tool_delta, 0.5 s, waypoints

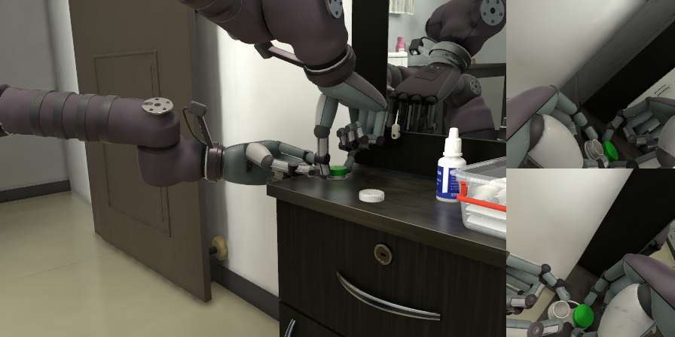R 120 148 670, -8 99 12, 77 -1 64, 18, tips 15 17 140, 15 66 141, 7 35 80, -9 32 70, -22 32 63. L 88 154 695, 79 12 -61, -61 0 -79, 10, tips 15 -23 140, 14 -60 141, 7 -35 77, -9 -33 68, -22 -33 61. Camera 789, -1 21 98, 100 4 0

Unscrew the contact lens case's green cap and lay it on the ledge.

R500500499497499518501t500500500i500500500m500500500r500500499l500500499 L500500500500500500497t500498500i500502499m500500500r500500499l500500500
